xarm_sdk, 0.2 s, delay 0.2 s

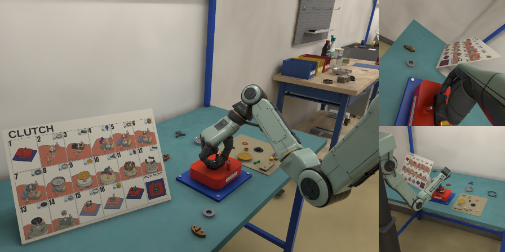R 588 -105 81, 12 -3 -99, 50 87 3, 0, tips 22 42 129, 25 67 131, 8 54 76, -13 51 68. Base. Camera 134 635 587, 56 -73 -39, -79 -61 3
arm.set_servo_cartesian([588.5, -104.7, 81.2, 178.0, 6.7, 149.9])
arm.set_gripper_position(0)
arm.move_thumb(22.3, 41.6, 128.7)
arm.move_index(24.9, 67.2, 130.7)
arm.move_middle(7.9, 53.8, 75.9)
arm.move_ring(-13.5, 51.2, 67.6)
base.move(0.0, 0.0, 0.0)

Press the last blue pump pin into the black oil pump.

arm.set_servo_cartesian([588.7, -104.9, 75.5, 178.0, 6.7, 149.9])
arm.move_thumb(23.3, 50.6, 124.7)
arm.move_index(25.9, 59.2, 126.7)
arm.move_middle(7.9, 53.7, 76.2)
arm.move_ring(-13.5, 51.2, 67.5)
